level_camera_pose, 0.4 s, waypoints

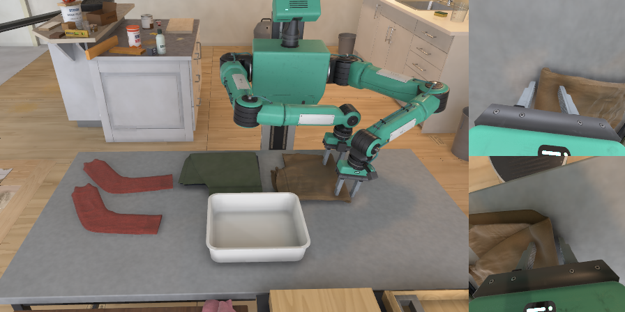R 394 799 1170, -14 99 -1, 99 14 2, 47. L 397 799 981, -14 99 0, -99 -14 -3, 47. Base. Camera 815, 0 55 83, 100 -1 0
R598700543486599499599514502047 L599700495486599500401486497047 B500500500

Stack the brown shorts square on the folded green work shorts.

R597700542483599500599517502038 L598700495483599500401483497036
